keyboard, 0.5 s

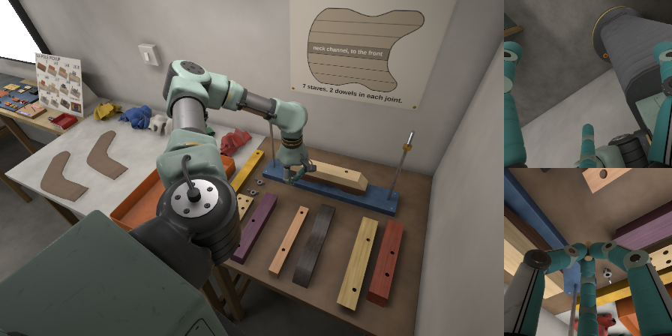R 58 670 618, 0 100 0, -100 0 -2, 4, tips 0 -10 146, 9 5 146, -9 5 146. L -573 255 76, 0 100 0, 60 0 80, 142, tips 0 82 147, 71 -41 147, -71 -41 147. Base. Camera 787, -8 70 71, 99 11 0

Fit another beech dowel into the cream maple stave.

R> d112 r19 w22 e11 x4
